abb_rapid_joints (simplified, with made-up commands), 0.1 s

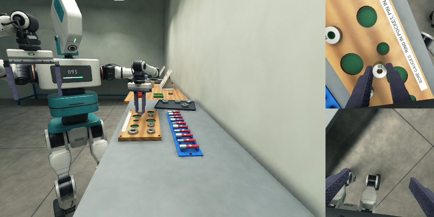R joints 120 37 -91 98 116 -104 64, 420 -160 225, 0 0 -100, 0 -100 0, 128. L joints 84 67 -73 119 -86 102 2, 384 302 73, -1 1 -100, -76 -64 0, 30. Torso joints 332. Base. Camera 1215 -134 367, -78 56 -29, 58 81 2
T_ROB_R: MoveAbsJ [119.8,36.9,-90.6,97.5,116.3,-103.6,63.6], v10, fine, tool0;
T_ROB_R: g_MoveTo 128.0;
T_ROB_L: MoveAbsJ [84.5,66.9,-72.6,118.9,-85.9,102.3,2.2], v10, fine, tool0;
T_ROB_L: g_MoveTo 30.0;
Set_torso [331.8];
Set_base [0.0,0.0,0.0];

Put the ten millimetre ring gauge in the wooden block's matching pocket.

T_ROB_R: MoveAbsJ [119.7,37.0,-90.6,97.7,116.3,-103.5,63.8], v10, fine, tool0;
T_ROB_L: MoveAbsJ [82.9,61.4,-73.1,117.9,-87.9,101.1,6.3], v300, fine, tool0;
T_ROB_L: g_MoveTo 21.5;
Set_torso [333.0];
